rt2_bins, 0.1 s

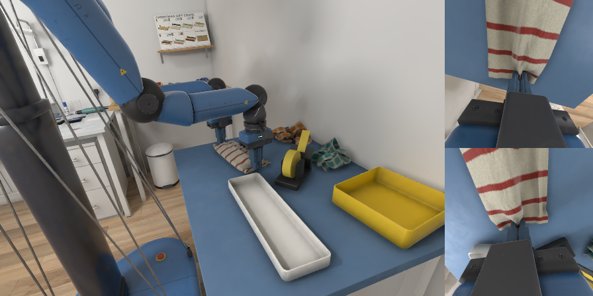R 510 -68 20, -1 0 -100, 97 23 -1, 6. L 449 172 21, -1 -1 -100, -97 -22 2, 6. Base. Camera 275 -688 397, 18 89 -42, 97 -24 -10

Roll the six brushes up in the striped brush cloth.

0 128 127 130 129 126 128 239 128 128 130 130 126 128 255 128 128 128
